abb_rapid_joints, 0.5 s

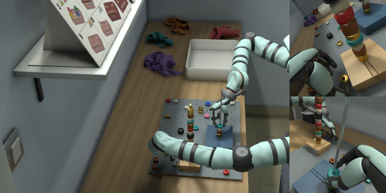R joints 105 65 -80 127 68 -51 116, 503 0 102, -13 56 -82, 97 23 0, 12, tips 13 21 105, 13 54 106, 6 37 56. L joints 92 41 -52 39 145 -108 -27, 668 169 36, -25 -4 -97, -15 99 0, 24, tips 13 -14 91, 13 -64 92, 5 -37 63. Torso joints 99. Base. Camera 516 1463 1176, 17 -83 -54, -98 -17 -5
T_ROB_R: MoveAbsJ [104.7,64.9,-80.5,127.2,68.4,-51.0,116.5], vmax, fine, tool0;
T_ROB_R: g_MoveTo 11.8;
T_ROB_R: Set_thumb [12.5,21.4,104.5];
T_ROB_R: Set_index [12.8,54.2,105.7];
T_ROB_R: Set_middle [5.8,37.4,55.7];
T_ROB_L: MoveAbsJ [92.5,40.7,-51.6,38.6,145.3,-108.0,-26.5], vmax, fine, tool0;
T_ROB_L: g_MoveTo 23.6;
T_ROB_L: Set_thumb [13.3,-14.0,90.5];
T_ROB_L: Set_index [13.4,-63.7,91.7];
T_ROB_L: Set_middle [5.4,-36.8,62.9];
Set_torso [99.4];
Set_base [0.0,0.0,0.0];

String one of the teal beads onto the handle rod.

T_ROB_R: MoveAbsJ [107.8,73.8,-83.1,121.7,90.8,-40.4,82.3], vmax, fine, tool0;
T_ROB_R: g_MoveTo 18.9;
T_ROB_R: Set_thumb [12.5,14.8,104.7];
T_ROB_R: Set_index [12.7,61.4,105.8];
T_ROB_R: Set_middle [5.8,36.9,57.3];
T_ROB_L: MoveAbsJ [90.7,38.8,-51.2,36.1,143.4,-106.3,-29.9], vmax, fine, tool0;
T_ROB_L: g_MoveTo 13.8;
T_ROB_L: Set_thumb [14.1,-20.0,90.5];
T_ROB_L: Set_index [14.3,-53.9,91.7];
T_ROB_L: Set_middle [5.5,-36.9,62.6];
